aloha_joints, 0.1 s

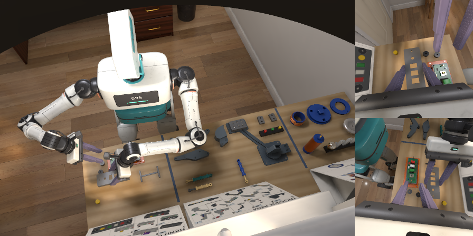R joints 55 65 -29 121 -67 99 -37, 349 -209 893, -3 50 -87, 100 6 0, 39. L joints 76 4 -69 90 -104 79 -3, 435 -162 829, 7 -50 -87, -99 -12 -1, 57. Torso joints 202. Base. Camera 877 108 2062, -50 5 -86, 13 99 -2
[1.332, 0.071, -1.209, 1.567, -1.808, 1.379, -0.047, 0.45, 0.958, 1.130, -0.504, 2.114, -1.174, 1.724, -0.649, 0.31, 0.202, 0.000, 0.000, 0.000]

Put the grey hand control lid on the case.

[1.346, 0.123, -1.170, 1.727, -1.786, 1.445, 0.059, 0.37, 1.015, 1.106, -0.502, 2.092, -1.147, 1.766, -0.618, 0.31, 0.201, 0.000, 0.000, 0.000]
